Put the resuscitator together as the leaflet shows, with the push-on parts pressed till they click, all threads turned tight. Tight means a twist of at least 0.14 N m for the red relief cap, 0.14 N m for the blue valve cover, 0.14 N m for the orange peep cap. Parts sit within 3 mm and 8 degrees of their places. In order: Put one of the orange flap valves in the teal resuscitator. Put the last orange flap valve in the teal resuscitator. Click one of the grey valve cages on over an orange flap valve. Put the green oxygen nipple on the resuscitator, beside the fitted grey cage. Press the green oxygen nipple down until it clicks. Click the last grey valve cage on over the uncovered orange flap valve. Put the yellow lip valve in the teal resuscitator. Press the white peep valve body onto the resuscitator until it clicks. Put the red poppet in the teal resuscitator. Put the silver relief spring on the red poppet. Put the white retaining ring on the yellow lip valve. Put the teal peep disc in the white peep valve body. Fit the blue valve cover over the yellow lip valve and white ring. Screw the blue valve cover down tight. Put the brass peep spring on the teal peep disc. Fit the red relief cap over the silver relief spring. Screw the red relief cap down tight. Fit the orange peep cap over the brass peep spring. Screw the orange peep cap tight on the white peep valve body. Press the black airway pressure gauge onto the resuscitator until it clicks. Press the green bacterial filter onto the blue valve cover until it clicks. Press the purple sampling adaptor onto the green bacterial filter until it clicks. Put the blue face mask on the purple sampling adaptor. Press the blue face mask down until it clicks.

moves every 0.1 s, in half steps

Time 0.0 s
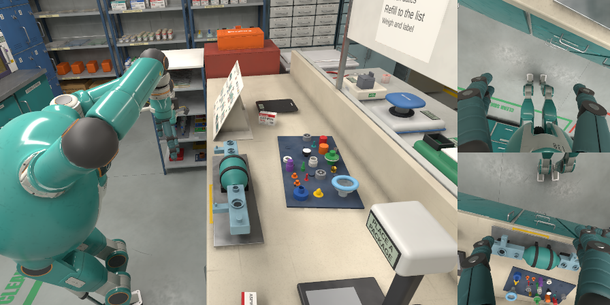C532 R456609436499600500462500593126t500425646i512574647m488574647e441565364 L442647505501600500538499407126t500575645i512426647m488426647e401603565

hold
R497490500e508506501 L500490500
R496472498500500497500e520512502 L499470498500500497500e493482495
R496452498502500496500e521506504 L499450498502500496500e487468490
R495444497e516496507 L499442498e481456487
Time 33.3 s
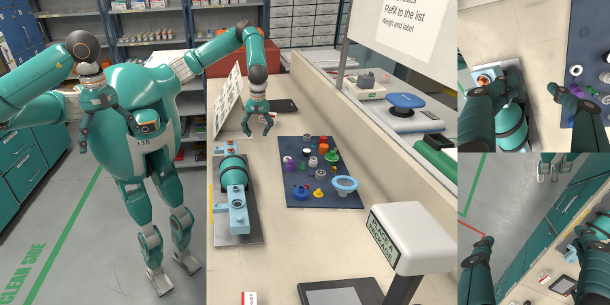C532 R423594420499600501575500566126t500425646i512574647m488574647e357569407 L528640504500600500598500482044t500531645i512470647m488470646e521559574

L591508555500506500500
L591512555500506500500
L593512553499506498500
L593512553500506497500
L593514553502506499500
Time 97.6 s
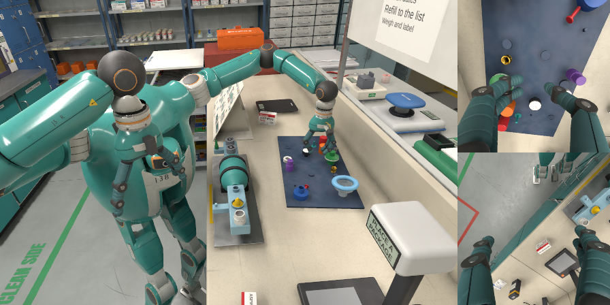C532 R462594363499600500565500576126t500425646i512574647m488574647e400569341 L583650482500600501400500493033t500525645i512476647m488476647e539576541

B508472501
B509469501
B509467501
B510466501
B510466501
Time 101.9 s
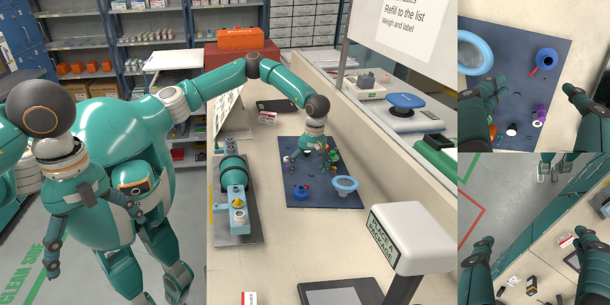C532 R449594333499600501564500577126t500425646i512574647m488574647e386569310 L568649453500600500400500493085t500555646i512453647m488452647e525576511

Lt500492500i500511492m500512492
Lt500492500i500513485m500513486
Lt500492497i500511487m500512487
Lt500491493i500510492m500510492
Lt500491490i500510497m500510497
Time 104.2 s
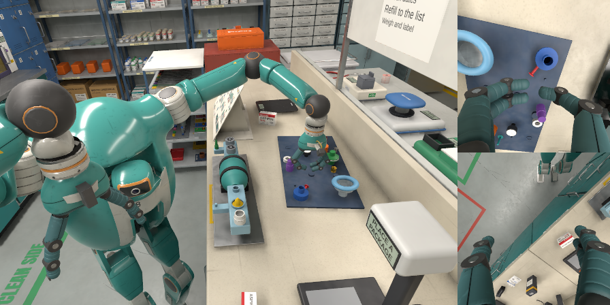C532 R449594333499600501564500577126t500425646i512574647m488574647e386569310 L568649453500600500400500493013t500516630i512486631m488485630e525576511

hold
L500516503499500493500
L498532507500500490500
L498542510499502493500
L498544507
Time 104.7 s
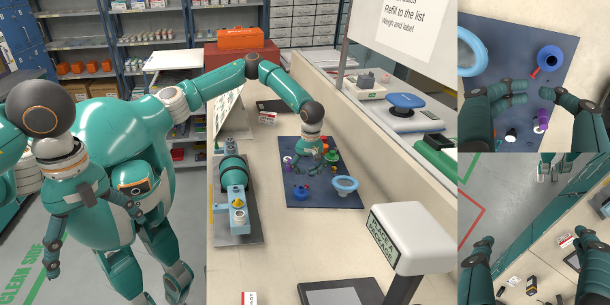C532 R448594333499600501564500577126t500425646i512574647m488574647e386569310 L568656454505600500400505493013t500516630i512485631m488485630e524577512

L498538504
L498530501
L500524500
L503522500
L503522500
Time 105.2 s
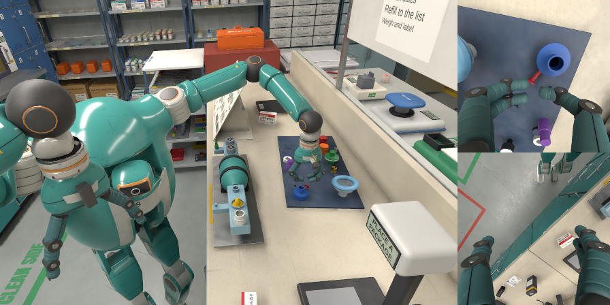C532 R449594333499600501564500577126t500425646i512574647m488574647e386569310 L568663454505600500400505493013t500516630i512485631m488485630e525580512

L500524500
L500524500
L500522500
L500522500
L501522502
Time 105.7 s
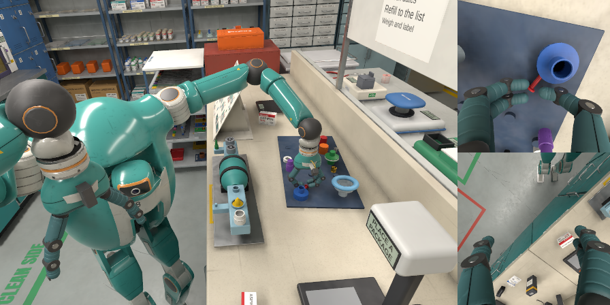C532 R449594333499600501564500577126t500425646i512574647m488574647e386569310 L568670454505600500400505494013t500516630i512485631m488485630e526582510

L501514502
hold
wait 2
L500502500
hold
L500502500
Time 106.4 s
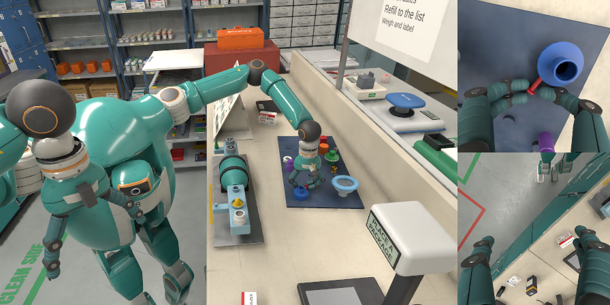C532 R449594333499600501564500577126t500425646i512574647m488574647e386569310 L568671454505600500400505493013t500516630i512485631m488485630e526582510

L500502500
L500504500
L500504500
hold
L500502500
L500504500
hold
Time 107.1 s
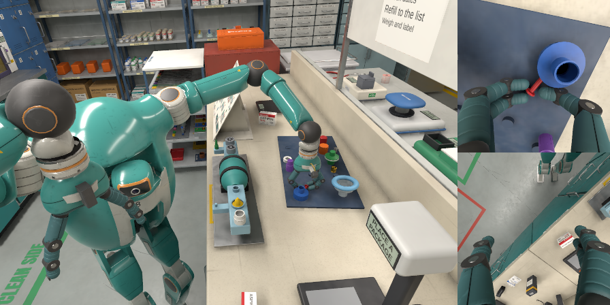C532 R449594333499600501564500577126t500425646i512574647m488574647e386569310 L568672454505600500400505493013t500516629i512485631m488485630e527583510

L500500500
hold
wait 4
Lt500495500i500505500m500505500
hold
Li500505500
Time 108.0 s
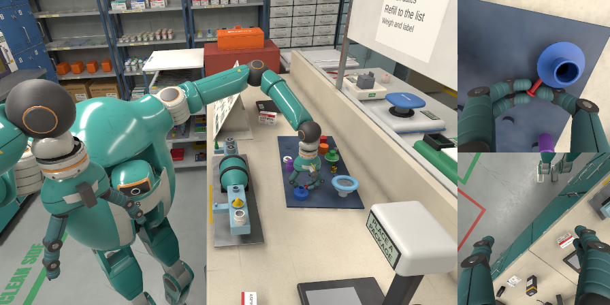C532 R449594333499600501564500577126t500425646i512574647m488574647e386569310 L568672454505600500400505493006t500512629i512489631m488489630e527583510

Lt500496500i500505500m500505500
Li500505500m500505500
Lt500497500i500505500m500505500
Lt500500499i500501499m500500499
L500502500t500499498i500502498m500500499
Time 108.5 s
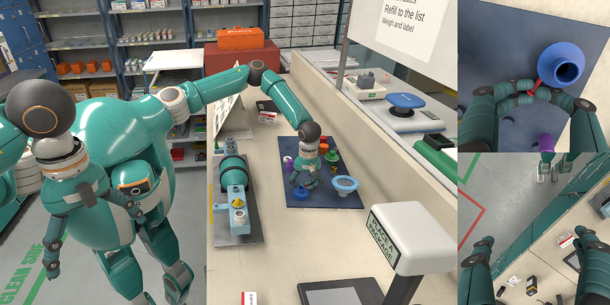C532 R448594333499600501564500577126t500425646i512574647m488574647e386569310 L568672454505600500400505493000t500510630i512492632m488494630e527583510

Lt500498498
L500502500t500497498i500503498m500502499
Lt500497499
Lm500501500
L500502500
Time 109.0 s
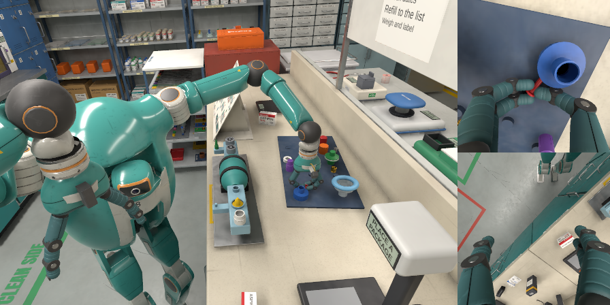C532 R449594333499600501564500577126t500425646i512574647m488574647e386569310 L568672454505600500400505493000t500509629i512493630m488494629e527583510

Lt500499499i500503499
Lt500499500
hold
hold
L500504500t500498499
L500502500m500501499
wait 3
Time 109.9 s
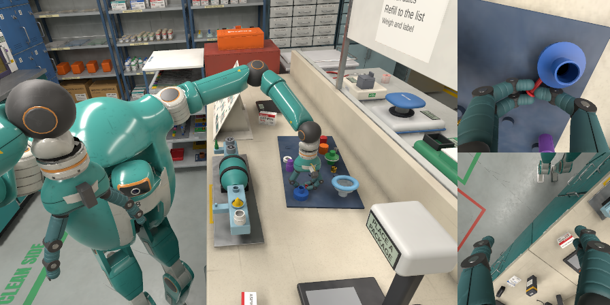C532 R448594333499600501564500577126t500425646i512574647m488574647e386569310 L568672454505600500400505493000t500509629i512493630m488494629e527583510

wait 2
L503498503
L504492505501498502500t500499500
L504482505i500502499m500500501
L503474503
L501470502t500499500
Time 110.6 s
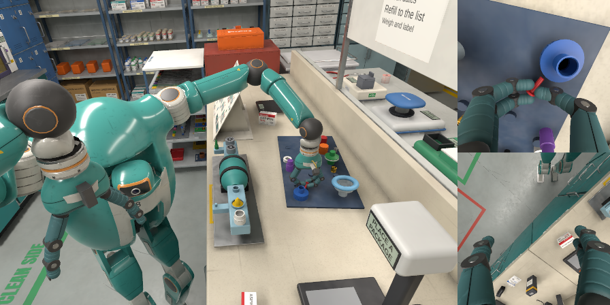C532 R449594333499600501564500577126t500425646i512574647m488574647e386569310 L569670455504600500400504493000t500509629i512493631m488494630e526582510

L501468502
L501462502
L501460502
L500474500
L500490500
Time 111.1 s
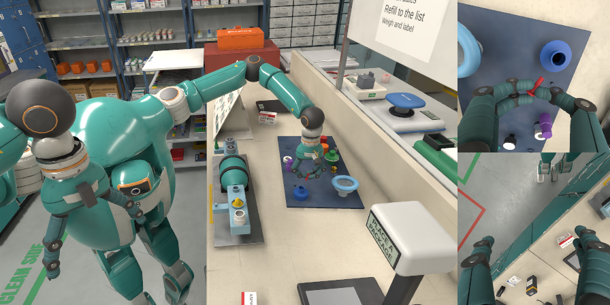C532 R448594333499600501564500577126t500425646i512574647m488574647e386569310 L569660456504600500400504493000t500510630i512493631m488494630e524579512

hold
hold
hold
L502486499500500503500
L501474494501498504500
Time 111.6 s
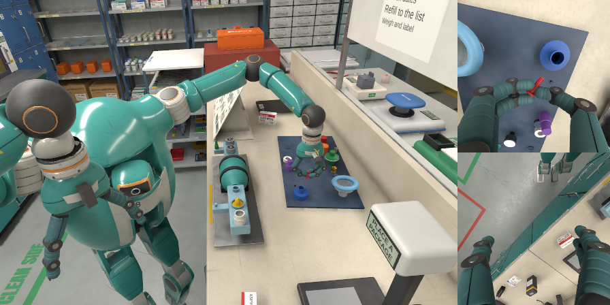C532 R449594333499600501564500577126t500425646i512574647m488574647e386569310 L569659456503600500400503493000t500510630i512493631m488494630e524579512

L495470481499486506500
L490476469499472506500
L487482462500466503500
L486486457500464500500
L487490459502462499500
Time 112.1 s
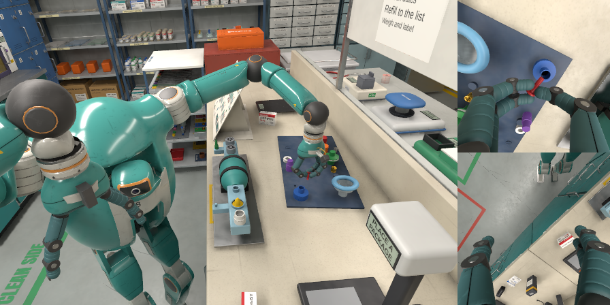C532 R449594333499600501564500577126t500425646i512574647m488574647e386569310 L567653448500600500405500469000t500510630i512493631m488494630e526578508

L487492459500462500500
L486492457500462500500e508492472
L484492459500464500500
L484494459500464500500
L486496457500462500500
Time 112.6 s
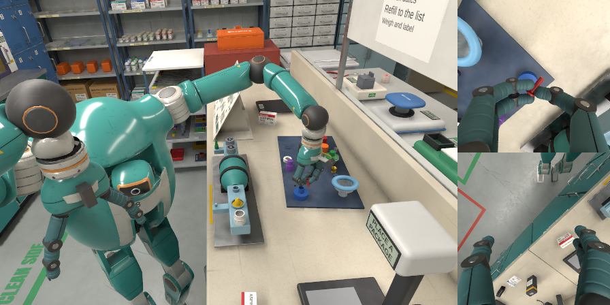C532 R449594333499600501564500577126t500425646i512574647m488574647e386569310 L563650435500600500423500436000t500510630i512493631m488494630e529577501

L486496457500462500500
L487496459500462500500
L486496457500462500500
L486496457500462500500
L486496460500464500500
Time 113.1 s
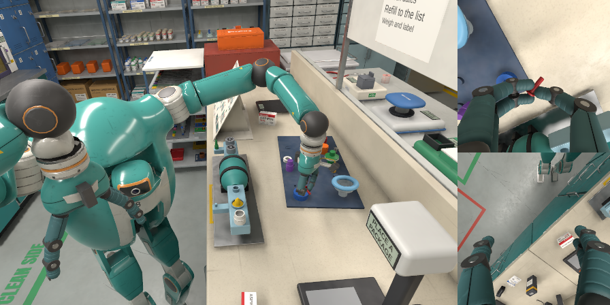C532 R449594333499600501564500577126t500425646i512574647m488574647e386569310 L559649424500600500450500413000t500510630i512493631m488494630e531577492

L484498459500464500500
L486498457500462500500
L486498457502462499500e502492462
L486500457502462499500
L487500459499464498500
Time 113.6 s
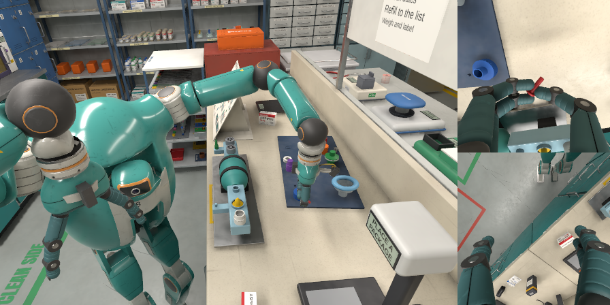C532 R448594333499600501564500577126t500425646i512574647m488574647e386569310 L555649412500600500483500402000t500510630i512493631m488494630e532576482

L487502459499462498500t500499499i500501500
L487500459500462500500
L486502457500462500500
L484502459500464500500
L484502459500464500500
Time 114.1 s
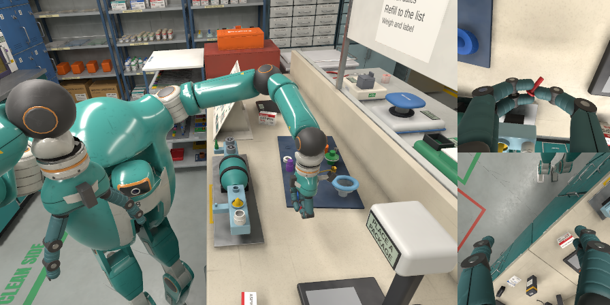C532 R449594333499600501564500577126t500425646i512574647m488574647e386569310 L552649401500600500517500401000t500510629i512492631m488494630e533577473

L486502457500462500500
L486506457500462500500
L487508459499462498500
L487508459499462498500
L484510459500464500500e490498456
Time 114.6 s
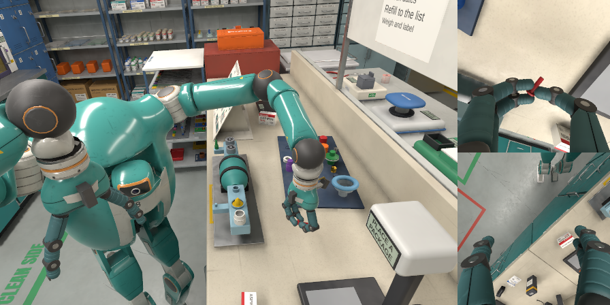C532 R449594333499600501564500577126t500425646i512574647m488574647e386569310 L548651390500600500550500413000t500510629i512492631m488494630e532578462

L484512459500464500500e490500454
L486514457500464500500
L488524463500466500500
L490526469500472500500
L493530482500482500500
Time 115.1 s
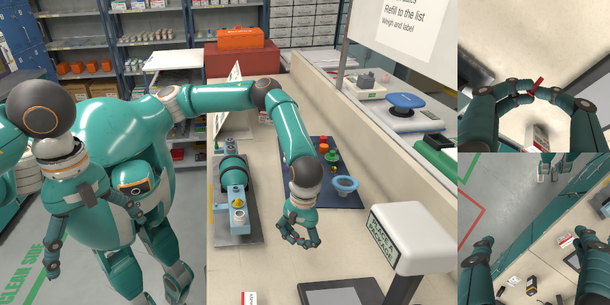C532 R449594333499600501564500577126t500425646i512574647m488574647e386569310 L545656380499600500573501432000t500510629i512492631m488494630e530580451

L496530493
L499524498
L500514500
L500506500
hold
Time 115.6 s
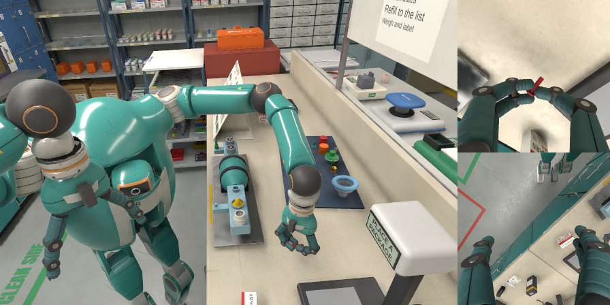C532 R449594333499600501564500577126t500425646i512574647m488574647e386569310 L545661379499600500574500433000t500510629i512492631m488494630e530582450

L500502500
hold
hold
hold
L500518500
L500538500
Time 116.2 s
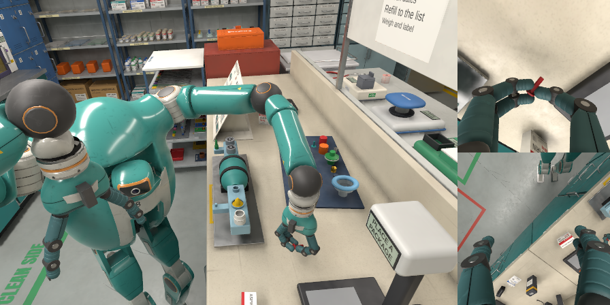C532 R448594333499600501564500577126t500425646i512574647m488574647e386569310 L545662379499600500574500433000t500510629i512492631m488494630e530583449

L500544503
L500534500
L499528498
L500528500
L500518500
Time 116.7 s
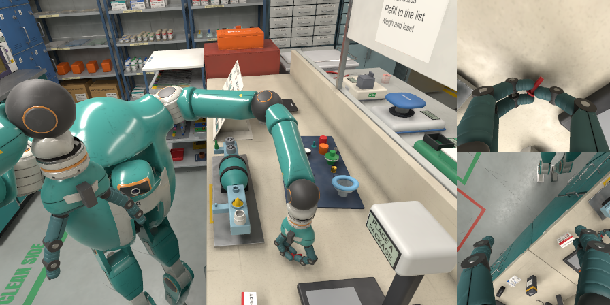C532 R448594333499600501564500577126t500425646i512574647m488574647e386569310 L545672379499600500574500433000t500510629i512492631m488494630e530589448

hold
hold
hold
hold
L501504502
L501506502
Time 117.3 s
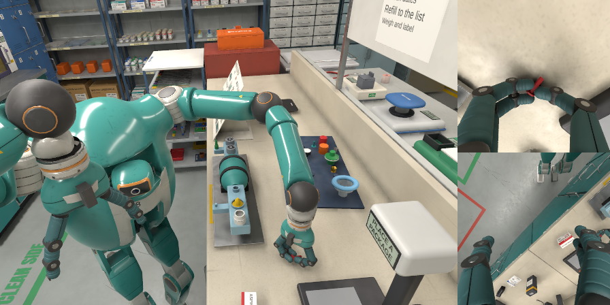C532 R449594333499600501564500577126t500425646i512574647m488574647e386569310 L545673380499600500574500433000t500510629i512492631m488494630e530589448

L500506500
L500504500
L500506500
L500506500
L500500500
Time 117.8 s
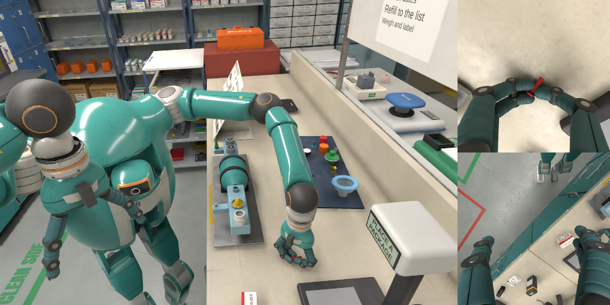C532 R448594333499600501564500577126t500425646i512574647m488574647e386569310 L545674380499600500574500433000t500510629i512493631m488494630e530590448

hold
hold
hold
hold
hold
Lm500499500
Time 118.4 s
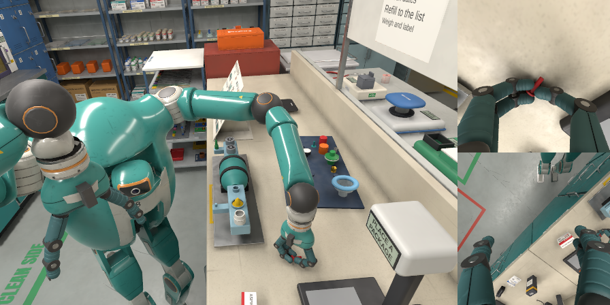C532 R449594333499600501564500577126t500425646i512574647m488574647e386569310 L545674380499600500574500433000t500510629i512492631m488494630e530590448

L500498500t500499500i500501500m500499500
Lt500501500i500499500
Lt500503500i500497500m500498500
Lt500504500i500496500m500496500
Lt500506500i500494500m500493500
Li500494499m500493500
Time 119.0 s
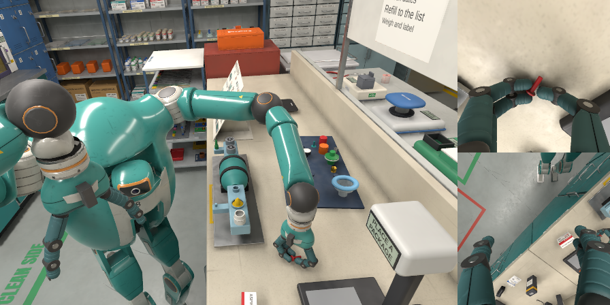C532 R449594333499600501564500577126t500425646i512574647m488574647e386569310 L545674380499600500574500433008t500514630i512488631m488490630e530590448

hold
hold
hold
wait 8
L500488500500500497500t500499500i500501500
L500476500
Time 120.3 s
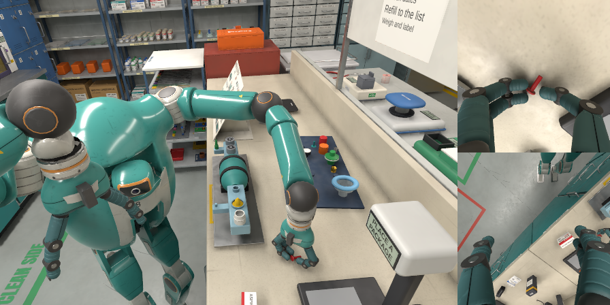C532 R449594333499600501564500577126t500425646i512574647m488574647e386569310 L545672380501600500574500433015t500516629i512484630m488485630e530589448

L503470500
L503472500500504500500
L503480500500516500500
L503488500501526502500
L504492502501534502500
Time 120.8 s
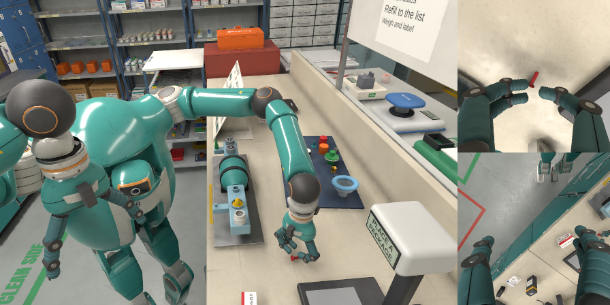C532 R449594333499600501564500577126t500425646i512574647m488574647e386569310 L545666380500600500564500424014t500516629i512485630m488485630e530586449

L504494502500538500500
L506492501500538500500
L506492501500538500500
L507492502498540501500
L507492502498540501500
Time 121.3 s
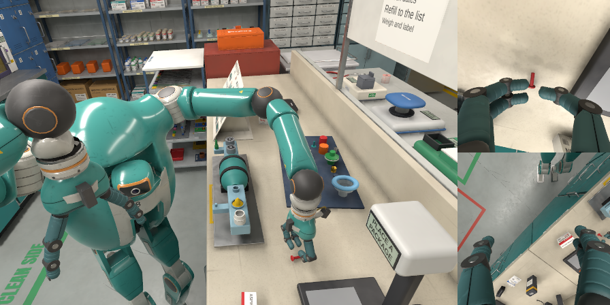C532 R449594333499600501564500577126t500425646i512574647m488574647e386569310 L547665380500600500536500407014t500516629i512485630m488485630e530586450

L507492502500538500500
L506492501500538500500
L507492502500538500500
L507492502500538500500
L506492501500540500500
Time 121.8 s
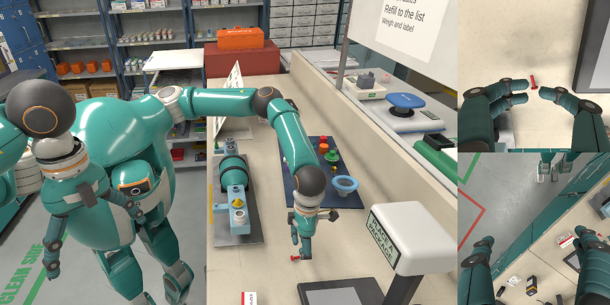C532 R449594333499600501564500577126t500425646i512574647m488574647e386569310 L549662381500600500498500400014t500516629i512485630m488485630e531586451

L506492501500540500500
L506492501500538500500
L506492501500534500500
L506494501500526500500
L504498502500516500500
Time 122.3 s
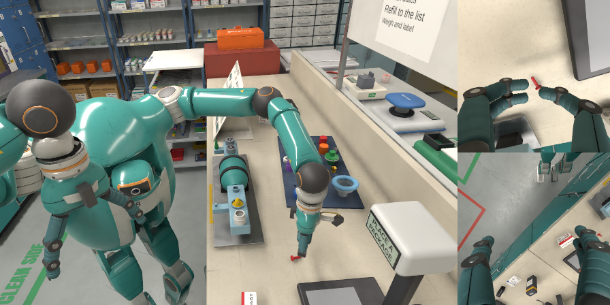C532 R449594333499600501564500577126t500425646i512574647m488574647e386569310 L550660381500600500468500405014t500516629i512485630m488485630e531587451

L501500502500508500500
L500500500
hold
hold
L497500497504498499500
L496502495509498498500
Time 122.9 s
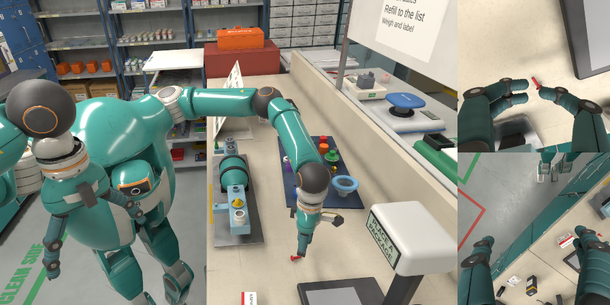C532 R449594333499600501564500577126t500425646i512574647m488574647e386569310 L550660381501600501466501406014t500516629i512485630m488485630e531587451

L497510497507500499500
L502518499
L501524502
L500524503
L500524503
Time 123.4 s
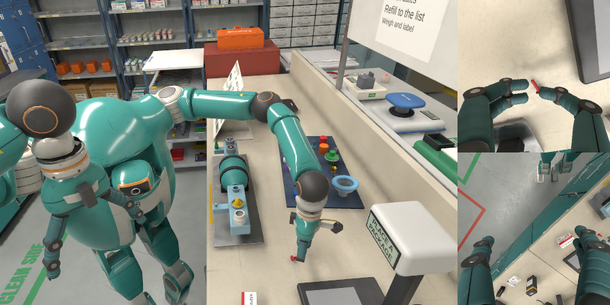C532 R449594333499600501564500577126t500425646i512574647m488574647e386569310 L550664381501600504466504406014t500516629i512485630m488485630e530589448

L500524500
L500524500
L500524500
L501524502
L501520502
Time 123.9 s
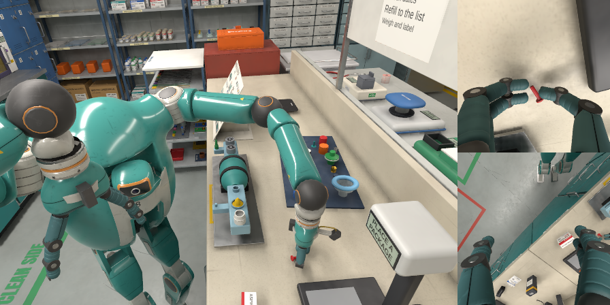C532 R449594333499600501564500577126t500425646i512574647m488574647e386569310 L550671381501600504466504406014t500516629i512485630m488485630e530593447

L500512500
hold
hold
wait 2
L500502500
L500504500
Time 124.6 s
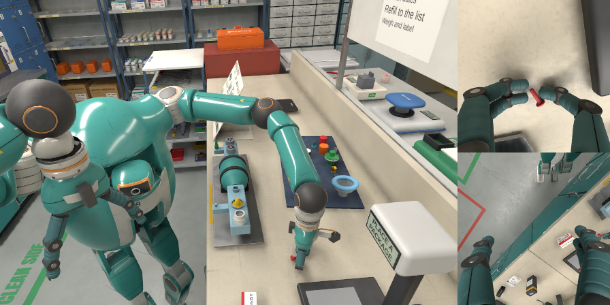C532 R449594333499600501564500577126t500425646i512574647m488574647e386569310 L550673381501600504466504406014t500516629i512485630m488485630e530594447

hold
L500502500
L500502500
L500504500
hold
L500502500
L501504502
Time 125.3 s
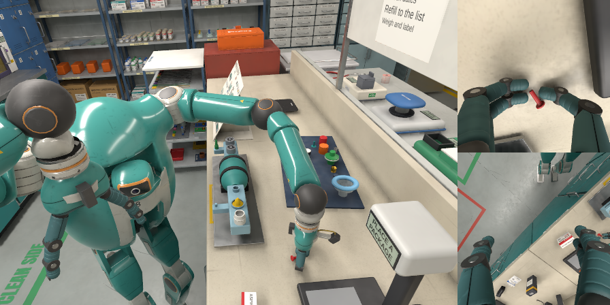C532 R448594333499600501564500577126t500425646i512574647m488574647e386569310 L550674381501600504466504406014t500516629i512485630m488485630e530594447

hold
L500500500
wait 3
Lt500501501
hold
Lt500496500i500505500m500505500
hold
Lt500496500i500505500
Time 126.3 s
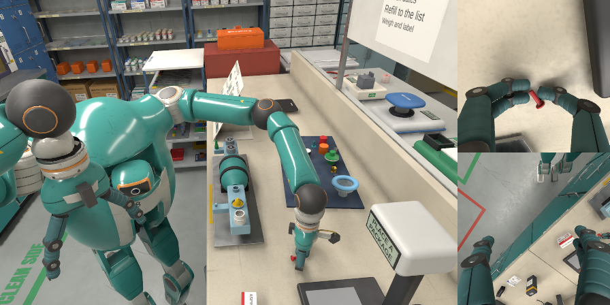C532 R449594333499600501564500577126t500425646i512574647m488574647e386569310 L550674381501600504466504406008t500513629i512488630m488488630e530594447

Lt500497500i500505500m500505500
Lt500497500i500505500m500505500
Lt500497500i500505500m500505500
Lt500496500i500504500m500504500
Lt500500499i500500499m500500499
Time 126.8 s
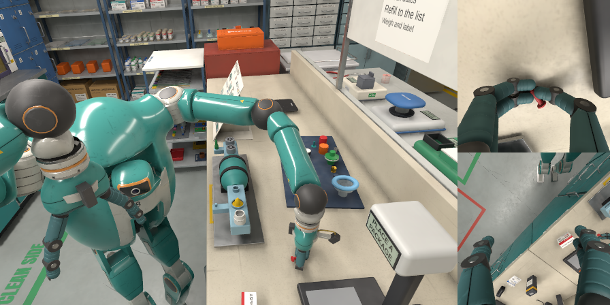C532 R449594333499600501564500577126t500425646i512574647m488574647e386569310 L550674381501600504466504406000t500509629i512495631m488493631e530594447

L501502502t500499498i500500499m500502498
Li500500499
L500502500t500498499i500502499m500503499
hold
L500502500
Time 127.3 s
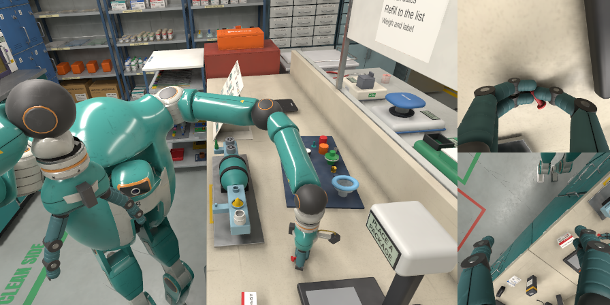C532 R449594333499600501564500577126t500425646i512574647m488574647e386569310 L550674381501600504466504406000t500509628i512496629m488493630e530594447

hold
hold
hold
L500504500
hold
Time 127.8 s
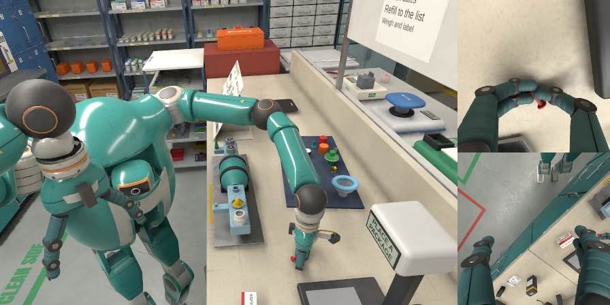C532 R448594333499600501564500577126t500425646i512574647m488574647e386569310 L550674381501600504466504406000t500509628i512496629m488494630e530594447

L500502500
hold
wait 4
L498496501501500486500
L498490501504500473500
L497486500507500468500
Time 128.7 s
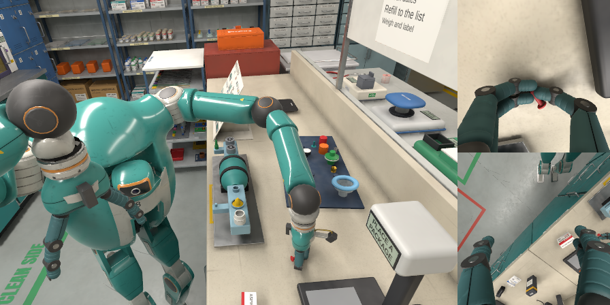C532 R449594333499600501564500577126t500425646i512574647m488574647e386569310 L550673381510599506467509406000t500509629i512496629m488494630e530592447

L497488497507498468500
L496492498505498468500
L497494500505500468500
L494492499506500469500
L494494499507498468500
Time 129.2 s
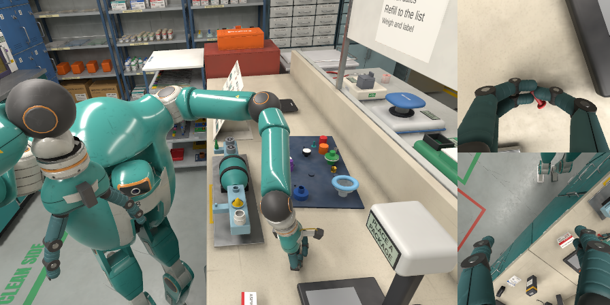C532 R449594333499600501564500577126t500425646i512574647m488574647e386569310 L550671381538592512473523407000t500509629i512496629m488494630e527586442

L493494498507498468500
L494496499507500468500
L494494499506500469500
L494496499506498469500
L493494498506498469500
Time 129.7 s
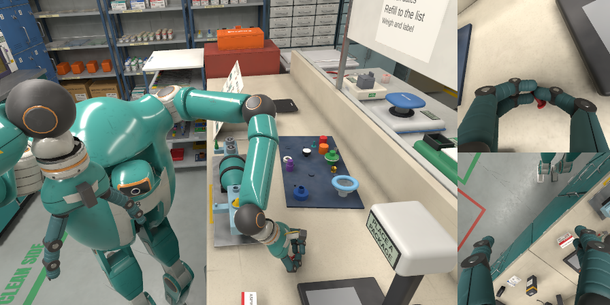C532 R449594333499600501564500577126t500425646i512574647m488574647e386569310 L549669381563576518483536408000t500509629i512496629m488494630e522586433

L493496498507500468500
L493496498507500468500
L492498499506498469500
L492496499506498469500
L492498499506500469500
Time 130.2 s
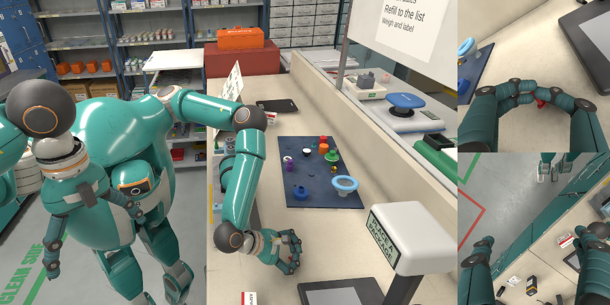C532 R449594333499600501564500577126t500425646i512574647m488574647e386569310 L547667381581554523495545411000t500509629i512496629m488494630e515589423

L493498498506500469500
L493498498507498468500
L493498498506498467500
L492500499504500471500
L494500499503500482500
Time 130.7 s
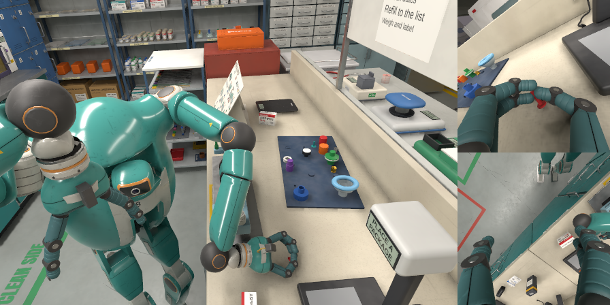C532 R449594333499600501564500577126t500425646i512574647m488574647e386569310 L546666380593527526510549413000t500509629i512496629m488494630e507597414

hold
L500500500
Lt500498500m500503498
hold
L500502500
